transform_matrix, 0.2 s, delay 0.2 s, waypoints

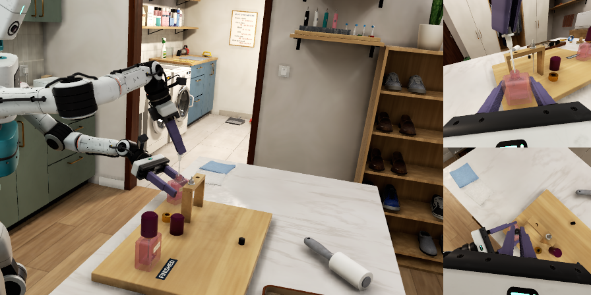R 614 -214 205, 42 1 -91, 3 -100 0, 13. L 620 -224 70, 54 -79 -29, -83 -56 0, 66. Camera 245 -1423 603, 37 88 -29, 93 -36 9
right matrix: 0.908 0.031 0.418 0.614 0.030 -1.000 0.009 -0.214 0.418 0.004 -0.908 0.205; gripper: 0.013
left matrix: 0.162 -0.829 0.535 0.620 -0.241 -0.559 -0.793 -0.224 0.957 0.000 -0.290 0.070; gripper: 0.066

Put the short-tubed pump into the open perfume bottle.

right matrix: 0.908 0.025 0.419 0.610 0.024 -1.000 0.007 -0.215 0.419 0.004 -0.908 0.176; gripper: 0.009
left matrix: 0.166 -0.827 0.537 0.620 -0.240 -0.562 -0.792 -0.224 0.957 0.003 -0.292 0.070; gripper: 0.052
